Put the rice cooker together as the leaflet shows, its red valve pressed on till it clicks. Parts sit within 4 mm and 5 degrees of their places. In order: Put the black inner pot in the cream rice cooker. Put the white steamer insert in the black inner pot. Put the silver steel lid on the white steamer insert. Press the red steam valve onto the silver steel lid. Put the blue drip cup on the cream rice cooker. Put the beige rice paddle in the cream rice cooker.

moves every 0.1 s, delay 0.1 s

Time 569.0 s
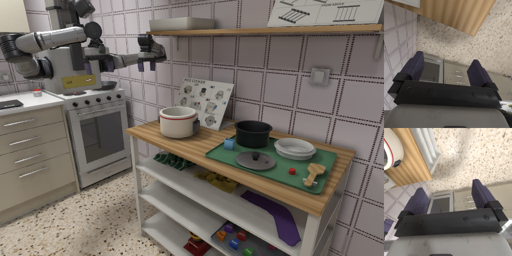C521 R397540531504600500428503431094e318513513 L434550631501600494445496416094e443530711

hold
L500501500
L501504498501500499500
L503510494502500497500
L505516490502501496500
L505523487503502494500
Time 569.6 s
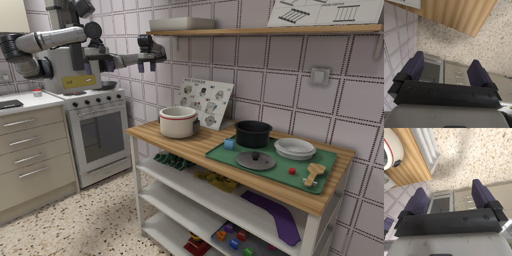C521 R397540531504600500428503431094e318513513 L435553630504600496445499416094e444531709

L505530483504502493500e508515480
L505536480504503491500e508518475
L504541477503504490500e508522475
Re500499500 L502545475503505489500e507525471
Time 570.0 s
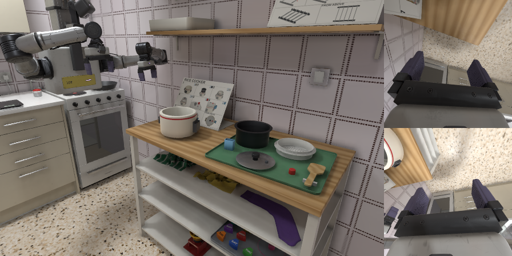C521 R397540531504600500428503431094e318513513 L437564624513599500443508418094e447535702

Re500498500 L498550473502506489500e506530469
L492554471501508488500e504536468
L486555471499509488500e500540466
L479556470497510489500e497545468
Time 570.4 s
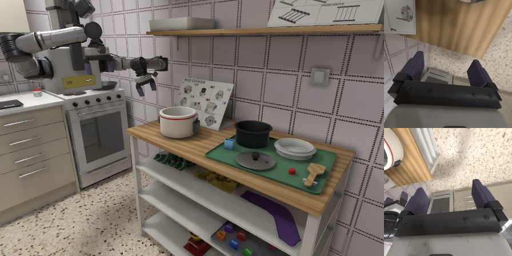C521 R397540531504600500428503431094e318513513 L435588611531595501437521425094e449552685

L472556470495511490500e492549468
L465554471494512491500e488552470
L458550472492512492500e484553473
L453545474490511494500e479554476
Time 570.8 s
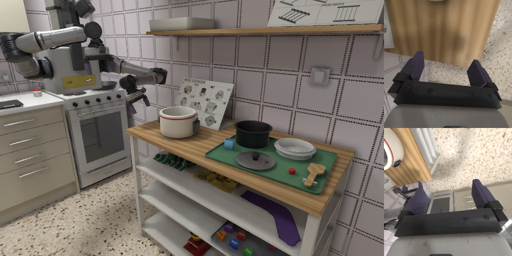C521 R397540531504600500428503431094e318513513 L425608600542590491430526433094e446567675

L448540477488510495500e475553480
L445533480487509497500e472551483
L444526483486508498500e469548486
L445520486486507500500e468544489
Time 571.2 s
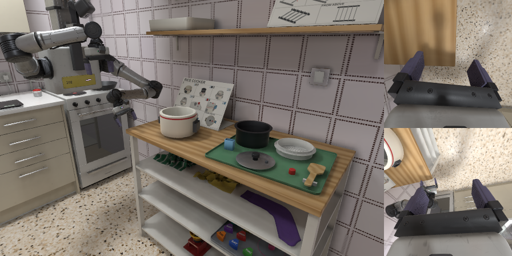C521 R397540531504600500428503431094e318512513 L404625590546584471423521440094e436589666

L448514488487506501500e468539492
L453509491488504501500e469534494
L458504493489503501500e471529496
L465502495490502502500e475524498
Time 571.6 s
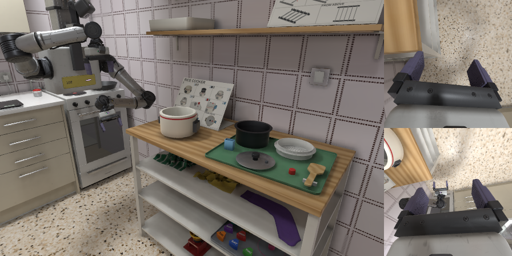C521 R397540531504600500428503431094e318512513 L380631585542576450418509444094e420609662

L472500497492502502500e480519499
L480499498494501501500e485513499
L487499499496500501500e490508499
L494500499e495504500
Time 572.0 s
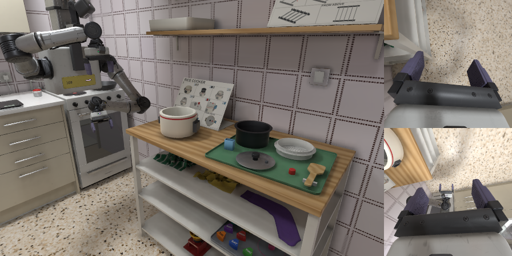C521 R397540531504600500428503431094e318512513 L369631584539571442417501445094e413615661

L498500500
hold
hold
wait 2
R501502501501499499500
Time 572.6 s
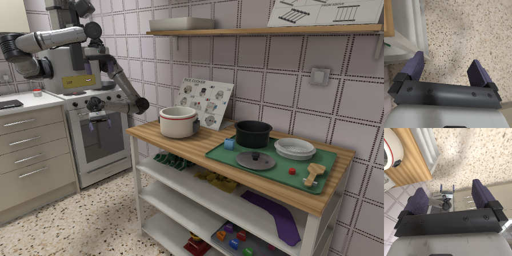C521 R397540531504600500428503431094e318513513 L368631584539571441417500445094e412615661

R503506503503497498500
R505511505505495498500
R506515507506494497500e500509497
R508518509508492495500e499510496
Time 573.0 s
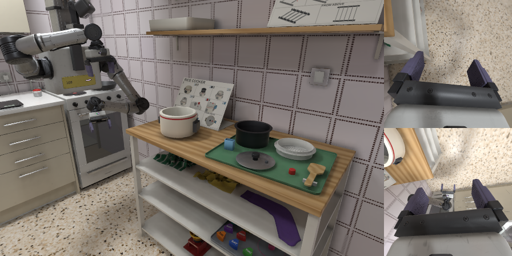C521 R399544533507600505432508428094e318516512 L368631584539571441417500445094e412615661

R509522511510491493500e498515494
R511525514511490491500e498519493
R512527516513489490500e497522493
R512528519514488488500e497524493
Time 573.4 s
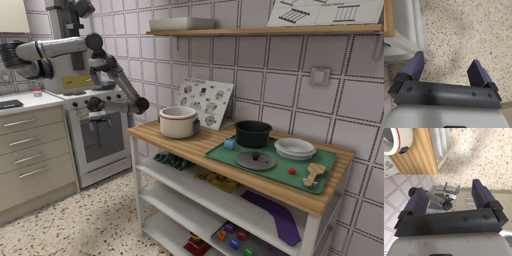C521 R403553538516597521444526421094e317523510 L368631584539571441417500445094e412615661

R512529520515488486500e494528492
R512528521516489484500e493530492
R512528521517491482500e493530493
R512527522517492480500e490533493
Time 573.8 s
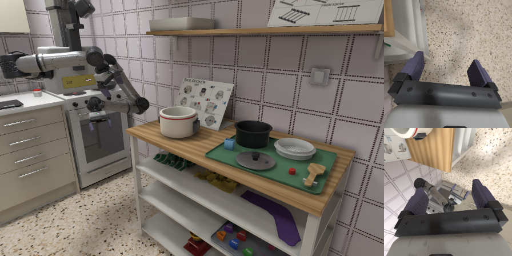C521 R407564545527587542462549422094e316532508 L368631584539571441417500445094e412615661

R511527520516495478500e489535494 Le500500500
R510525518516498478500e488535495
R509525514515501477500e486537496
R508523510513505476500e484537497
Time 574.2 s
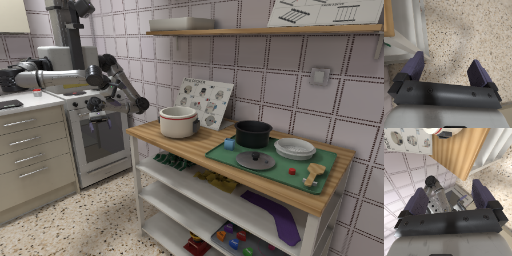C521 R413576554548560564490576436094e310549505 L368631584539571441417500445094e412615661

R506524505511509477500e481537498
R504526500510513479500e481537500
R501527495507516481500e480537502 L500500500
R498531489504519483500e478536503
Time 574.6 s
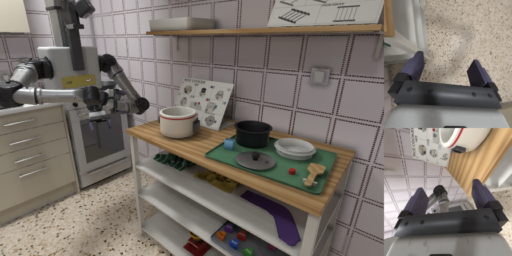C521 R415585556569534564507585447094e305561505 L368631584539571441417500445094e412615661

R494534484501522486500e476534504
R490539481499524490500e475533505
R484541479496525494500e475531507
R479545477494526499500e474529508
